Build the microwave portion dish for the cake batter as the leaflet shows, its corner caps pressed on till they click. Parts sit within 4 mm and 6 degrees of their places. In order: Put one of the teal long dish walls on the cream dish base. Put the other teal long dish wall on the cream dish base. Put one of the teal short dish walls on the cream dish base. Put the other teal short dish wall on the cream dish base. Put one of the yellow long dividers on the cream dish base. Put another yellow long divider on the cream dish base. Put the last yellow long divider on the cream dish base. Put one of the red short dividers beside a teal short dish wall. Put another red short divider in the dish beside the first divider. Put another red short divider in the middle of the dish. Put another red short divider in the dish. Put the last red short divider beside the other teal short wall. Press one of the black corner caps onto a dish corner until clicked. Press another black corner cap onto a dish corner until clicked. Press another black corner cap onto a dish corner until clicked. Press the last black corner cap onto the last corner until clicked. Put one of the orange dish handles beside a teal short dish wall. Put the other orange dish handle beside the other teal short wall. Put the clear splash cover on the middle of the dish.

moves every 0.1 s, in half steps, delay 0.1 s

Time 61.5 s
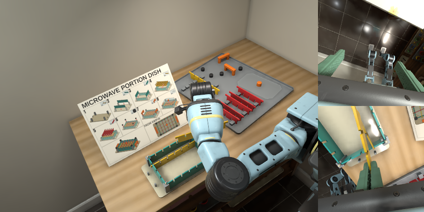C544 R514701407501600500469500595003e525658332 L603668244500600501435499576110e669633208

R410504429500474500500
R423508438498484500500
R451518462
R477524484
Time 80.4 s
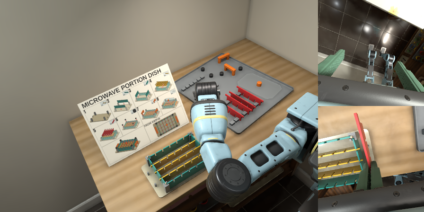C544 R518701406500600501585499552003e526658330 L603668244500600501435499576110e669633208

R460518453
R480522480
R494516495
hold
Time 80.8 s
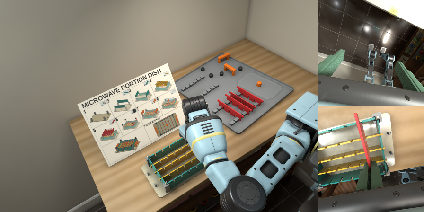C544 R509704395501600501586499551003e532663322 L603668244500600501435499576110e669633208

hold
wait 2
R500500502
R502502504
R502508502
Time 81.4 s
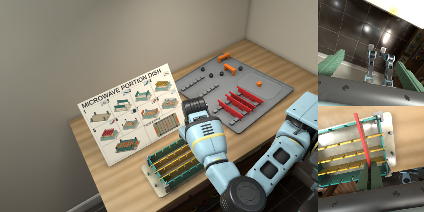C544 R509705394500600501586499551003e532664322 L603668244500600501435499576110e669633208

R500516502
R498520500
R500520500
R500524500
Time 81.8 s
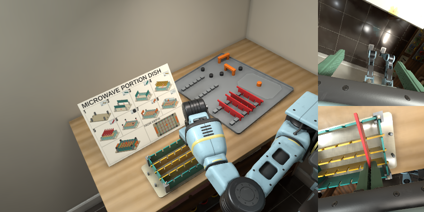C544 R509708395501600501586499551003e532666322 L603668244500600501435499576110e669633208

R500530500
R500534500
R500534500
R500530500
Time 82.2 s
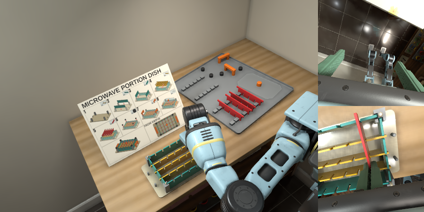C544 R509714395501600501586499551003e532670322 L603668244500600501435499576110e669633208

R500526500
R500520500
R500512500
R500506500
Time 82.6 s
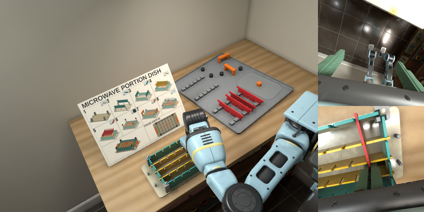C544 R509720395501600501586499550003e532673322 L603668244500600501435499576110e669633208

hold
R500502500500500500500
hold
R500502500500500500511
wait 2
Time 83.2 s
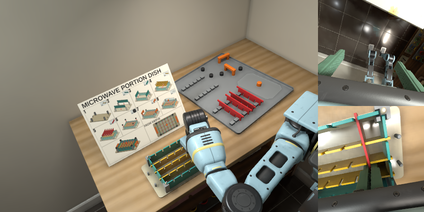C544 R509721395501600500586499550013e532673322 L603668244500600501435499576110e669633208

hold
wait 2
R500486500
R502466502
R507438507
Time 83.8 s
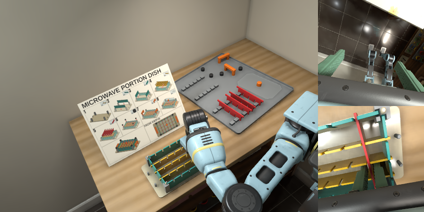C544 R509720395501600500586499550014e532673322 L603668244500600501435499576110e669633208

R518424521e487446513
R547444552500498500500e471452535
R573474586500496500500e451466562
R587494603500494498500e441470583
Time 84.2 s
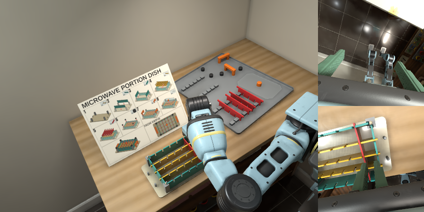C544 R514706400500600500586500551014e529663326 L603668244500600501435499576110e669633208

R591500605500492498500
R591502603500492500500
R591502603500492500500
R591502605502492498500
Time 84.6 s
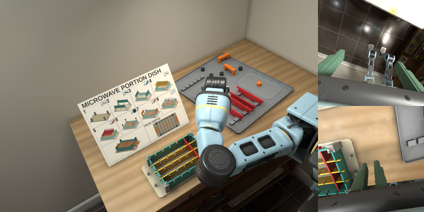C544 R533705422500600500583500556014e516656348 L603668244499600501435499576110e669633208

R589502603502492498500
R582506595502494498500
R571512582502496498500
R545520552
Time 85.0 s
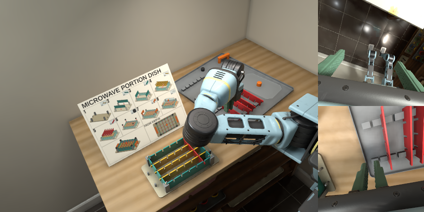C544 R551706443500600499580500560014e511651378 L603668244499600501435499576110e669633208

R518524523
R505516508
R500506502500500500500
hold
